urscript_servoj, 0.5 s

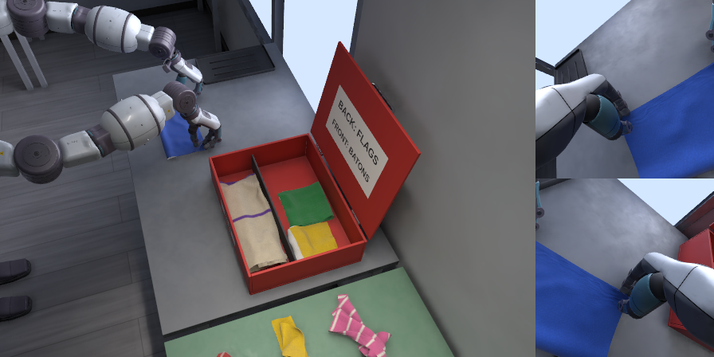R joints 100 14 -62 42 52 -72 24, 996 -128 26, -28 0 -96, 96 1 -28, 13, tips 21 41 153, 30 75 154, 6 75 154. L joints 115 14 -105 40 90 -58 29, 998 126 28, -29 1 -96, -96 1 29, 13, tips 22 -41 153, 30 -75 155, 6 -75 155. Torso joints 405. Base. Camera 854 -1293 1254, 20 59 -78, 95 -32 0
servoj([1.7518, 0.2392, -1.0802, 0.7264, 0.9115, -1.2515, 0.4187]) # right
rq_move(226) # right
set_thumb([0.021, 0.041, 0.153]) # right
set_index([0.030, 0.075, 0.154]) # right
set_middle([0.006, 0.075, 0.154]) # right
servoj([2.0057, 0.2496, -1.8409, 0.7011, 1.5641, -1.0148, 0.5013]) # left
rq_move(227) # left
set_thumb([0.022, -0.041, 0.153]) # left
set_index([0.030, -0.075, 0.155]) # left
set_middle([0.006, -0.075, 0.155]) # left
set_torso([0.405])
set_base([0.000, 0.000, 0.0000])

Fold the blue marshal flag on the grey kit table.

servoj([1.7032, 0.2992, -1.0906, 0.8584, 0.7941, -1.0826, 0.5248]) # right
servoj([2.0303, 0.3034, -1.9242, 0.8378, 1.4164, -0.8019, 0.6972]) # left
rq_move(228) # left
set_thumb([0.022, -0.042, 0.153]) # left
set_index([0.030, -0.076, 0.154]) # left
set_middle([0.006, -0.075, 0.154]) # left
set_torso([0.407])
